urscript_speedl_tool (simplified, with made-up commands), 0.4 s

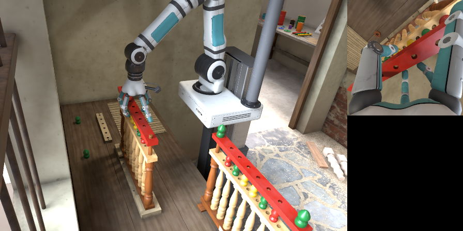R -123 621 1034, -2 100 -1, -93 -2 -38, 62, tips 0 -39 146, 111 -36 131, 23 32 146, -23 32 146, -112 -36 130. Base. Camera 1004, 4 52 85, 100 -7 0

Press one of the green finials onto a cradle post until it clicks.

speedl(in_tool([-0.014, 0.033, -0.088, -0.07, 0.00, 0.02]), a=5)
rq_move(155)
set_thumb([0.000, 0.000, 0.000])
set_index([0.000, 0.000, 0.000])
set_middle([0.000, 0.000, 0.000])
set_ring([0.000, 0.000, 0.000])
set_little([0.000, 0.000, 0.000])
set_base([0.000, 0.000, 0.000])
